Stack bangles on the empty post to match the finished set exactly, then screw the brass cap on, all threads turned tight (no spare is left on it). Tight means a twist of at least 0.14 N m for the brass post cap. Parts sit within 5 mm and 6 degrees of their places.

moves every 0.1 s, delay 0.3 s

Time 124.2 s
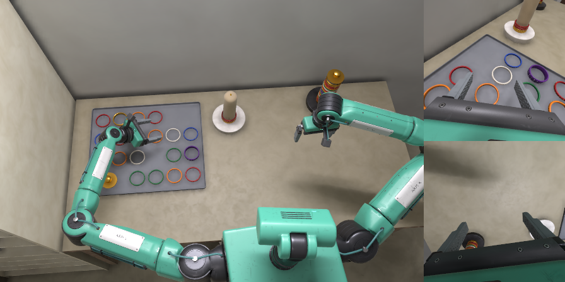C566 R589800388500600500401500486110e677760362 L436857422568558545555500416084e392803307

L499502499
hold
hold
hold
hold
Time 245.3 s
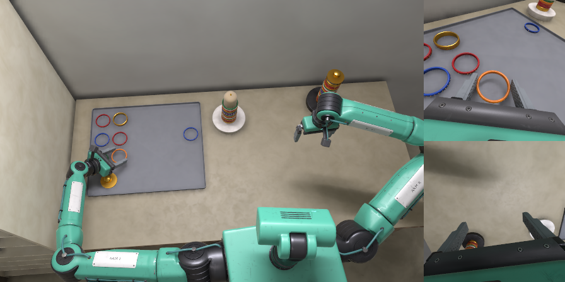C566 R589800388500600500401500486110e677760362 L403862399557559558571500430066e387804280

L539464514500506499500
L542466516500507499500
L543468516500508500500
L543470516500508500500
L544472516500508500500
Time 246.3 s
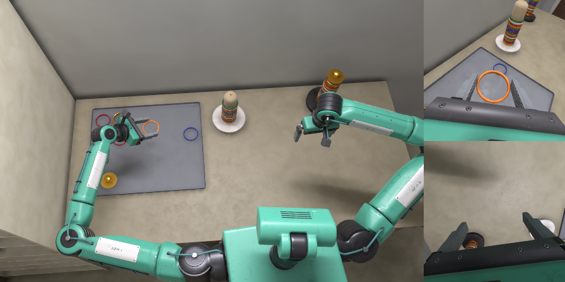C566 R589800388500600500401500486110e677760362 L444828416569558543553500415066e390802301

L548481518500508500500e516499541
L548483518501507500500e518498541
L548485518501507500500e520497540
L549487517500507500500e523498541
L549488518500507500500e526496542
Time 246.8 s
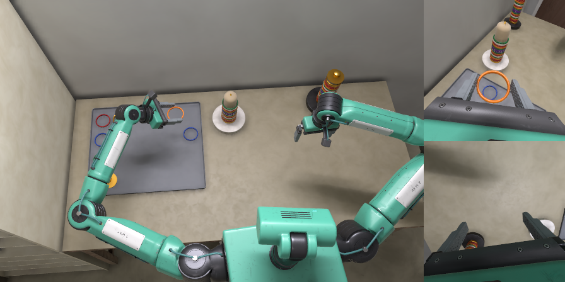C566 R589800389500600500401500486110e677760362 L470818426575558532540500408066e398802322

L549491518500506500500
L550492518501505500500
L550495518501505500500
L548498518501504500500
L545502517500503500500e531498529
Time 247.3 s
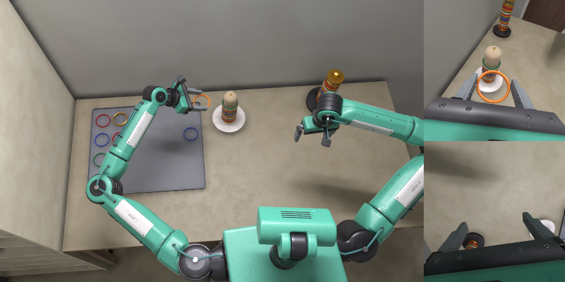C566 R589800389500600500401500486110e677760362 L496813436578558523528500404066e411800343

L538504514
L528504510
L517503506
L508501502
L502500500
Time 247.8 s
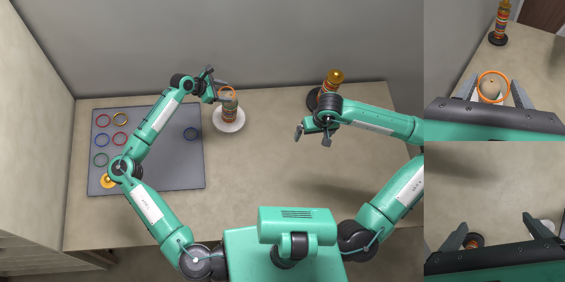C566 R589800389500600500401500486110e677760362 L518814444579558519523500403066e426799357

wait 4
L499499498
hold
L499499498
hold
hold
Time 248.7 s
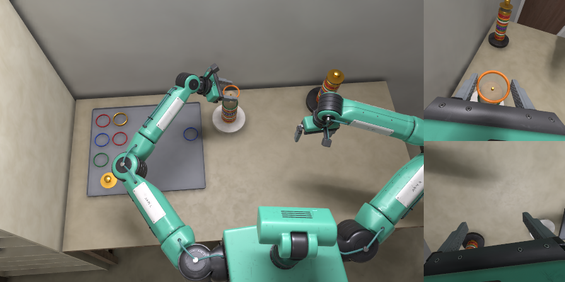C566 R589800388500600500401500486110e677760362 L520815445579558519524500403066e427800358

L500505499
L499512499
L499519499
L499523499
L500527499
L500528499e502513500
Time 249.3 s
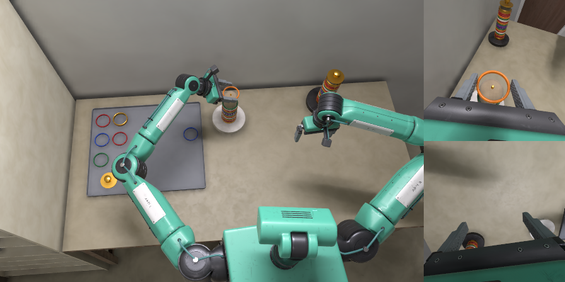C566 R589800388500600500401500486110e677760362 L520819445579558519524500403066e427802357

L500522499
L499516498500500500518
L499507498
hold
L500500499
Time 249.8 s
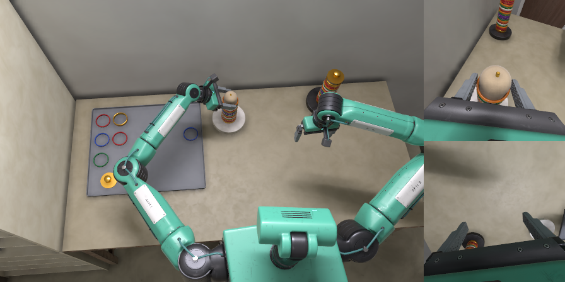C566 R589800389500600500401500486110e677760362 L520833445579558519524500403066e427808356

hold
hold
hold
hold
hold
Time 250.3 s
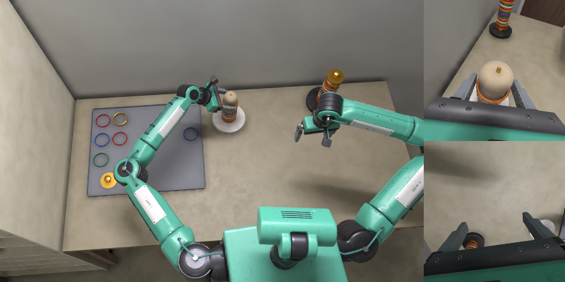C566 R589800388500600500401500486110e677760362 L519834445579558519524499403084e427809356

hold
L493498497
L483496495
L470493492
L461492489
L452492488e477497479
L447492487500499500500e476496477
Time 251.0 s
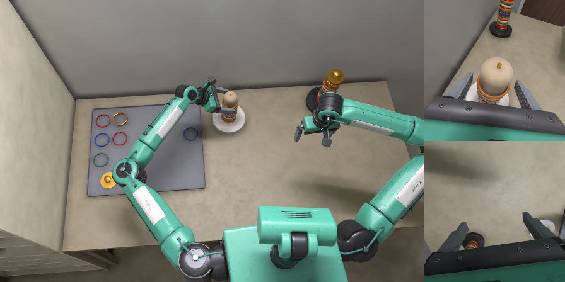C566 R589800389500600500401500486110e677760362 L515833444579558519524500403084e423809353

L444494486500497500500e475497474
L446496486500496500500e476499471
L445498487500495500500e478500471
L445501487500493500500e479500470
L446504487500492500500e481500471
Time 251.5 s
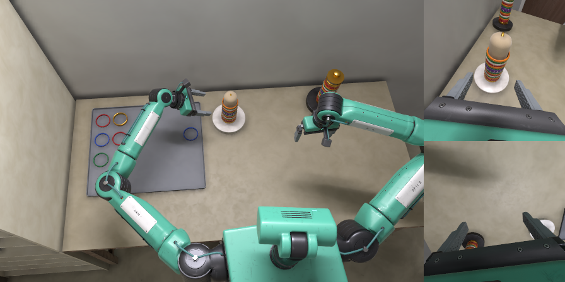C566 R589800388500600500401500486110e677760362 L488829438578558522527500404084e409807339

L446505487500492500500e483500471
L445507487500492500500e485501472
L446509488500491500500e487502473
L445511488500490500500e488501473
L446512487500490500500e489499474
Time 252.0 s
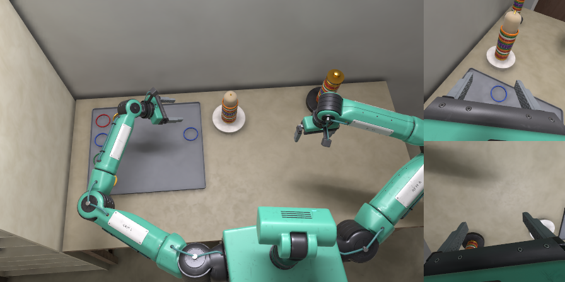C566 R589800388500600500401500486110e677760362 L458831431575558532539500408084e398807322

L447514487500490500500
L448517488500490500500
L449520489500490500500
L449522489500490501500
L452525488500491501500
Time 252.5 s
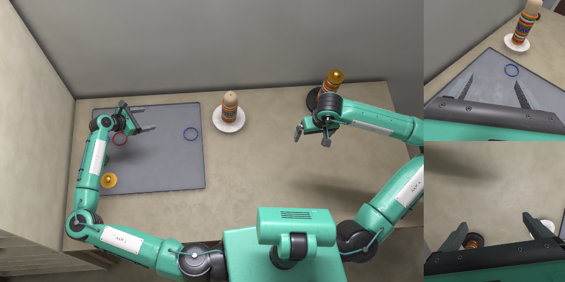C566 R589800388500600500401500486110e677760362 L429838425568558545555500417084e392807307

L455529489500491500500
L461532491500493500500e501506494
L469531492500495500500e501505501
L480525495500497501500e502507503
L489518496
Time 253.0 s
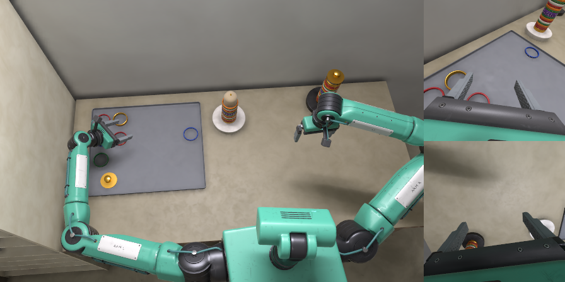C566 R589800388500600500401500486110e677760362 L403852420559558556569500427084e391810299

L496508498
hold
hold
hold
hold
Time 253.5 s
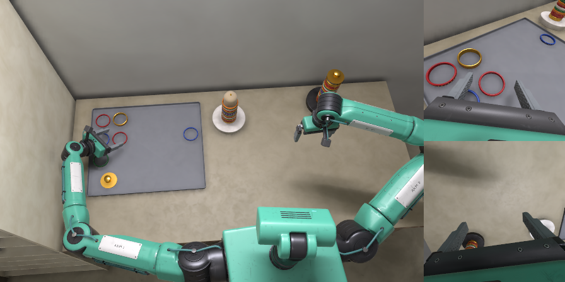C566 R589800388500600500401500486110e677760362 L394863418557558558571500430084e391813300

hold
L502498500
hold
L502498500
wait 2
L504503503
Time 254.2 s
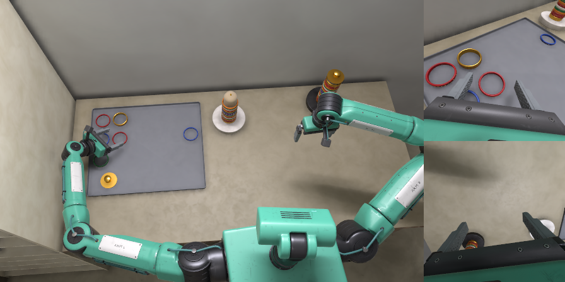C566 R589800388500600500401500486110e677760362 L395862418557558558571500430084e391812300

L508508506
L509513508
L508516508
L506516504
L503513501
L500507499
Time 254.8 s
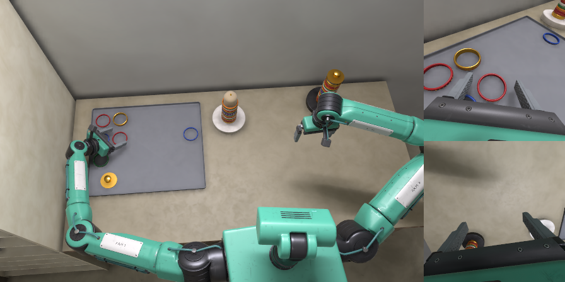C566 R589800388500600500401500486110e677760362 L398868422557558558571500430084e393816303

hold
hold
L501499499500500500472
hold
hold
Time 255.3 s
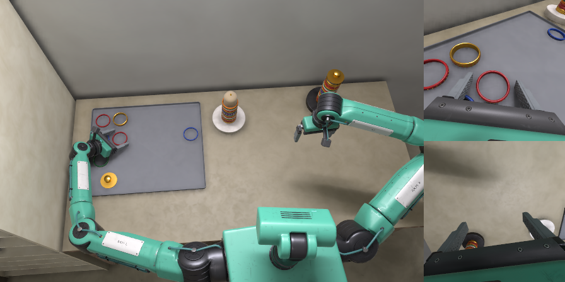C566 R589800388500600500401500486110e677760362 L398872422557558558571500430084e393817304

L501499500
hold
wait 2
L502491500
L503482500
L508470500
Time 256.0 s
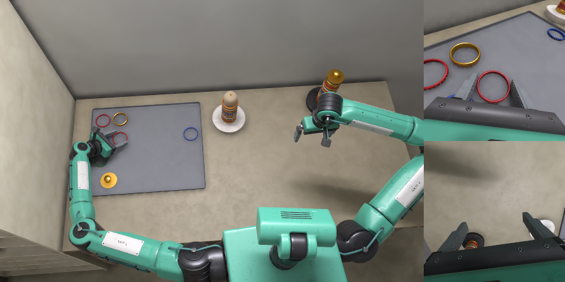C566 R589800388500600500401500486110e677760362 L398872422557558558571500430067e393817304

L514462501
L524457504500502500500e497485499
L533455506500505500500e499486505
L539458507500506500500e500488509
L542462508500507499500e502491512
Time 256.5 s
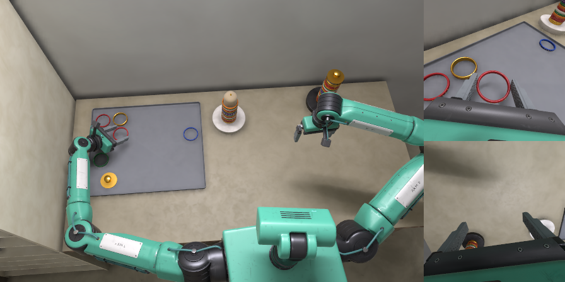C566 R589800388500600500401500486110e677760362 L406854424558558557570500429067e391811302

L546465508500508499500
L547467508500508500500
L549469508500508500500
L549471508501509500500
L551473509501509500500
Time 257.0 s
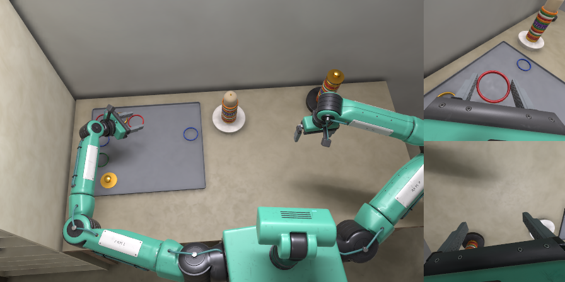C566 R589800388500600500401500486110e677760362 L427837428565558549561500421067e392806308

L551474509500509500500e511493529
L551476509500508500500e512492529
L551478509500508500500e514494530
L553481509500508500500e517496533
L553482509500508500500e519497533
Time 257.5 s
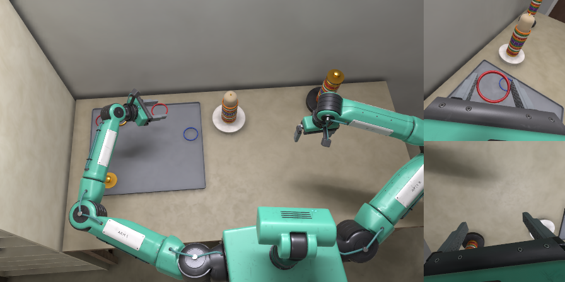C566 R589800389500600500401500486110e677760362 L453824433571558539548500412067e397803321

L554483509500508499500e521495534
L553486509500508499500
L554488509501507500500
L555491509501506500500
L554494509500506500500
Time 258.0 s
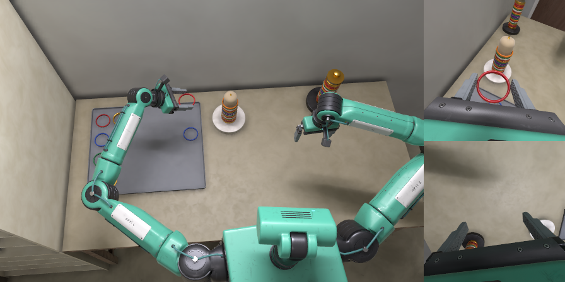C566 R589800388500600500401500486110e677760362 L481815438577558527534499406067e407801338

L553497509500505500500e530496531
L550500509501503500500
L544503508501502500500
L531505505
L520504503
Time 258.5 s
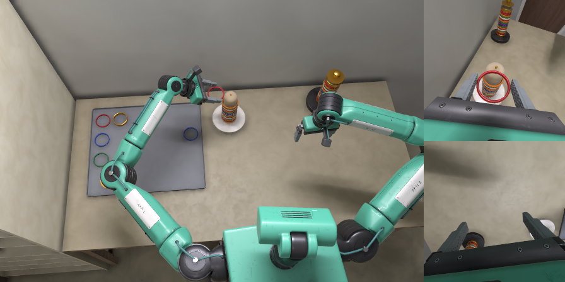C566 R589800389500600500401500486110e677760362 L510813443579558520524500403067e422799353

L510501500
L502500499
hold
hold
hold
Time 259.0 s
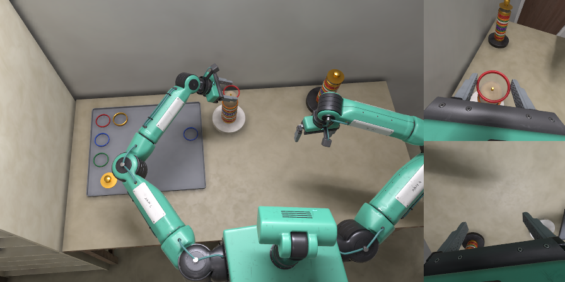C566 R589800388500600500401500486110e677760362 L520815445579558519524500403067e428800358

hold
hold
L499499498
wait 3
L500505499
L500511499
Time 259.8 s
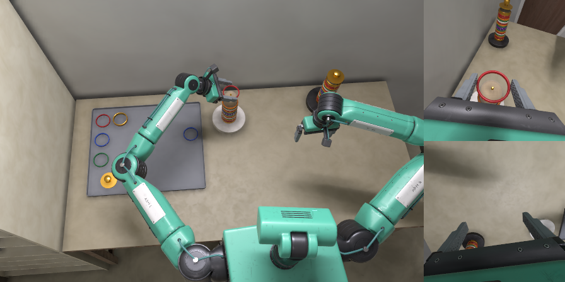C566 R589800388500600500401500486110e677760362 L520815445579558519524500403067e427800358

L500517499
L499520499
L499524499e501509500
L500525499e501511499
L500520499e502510500
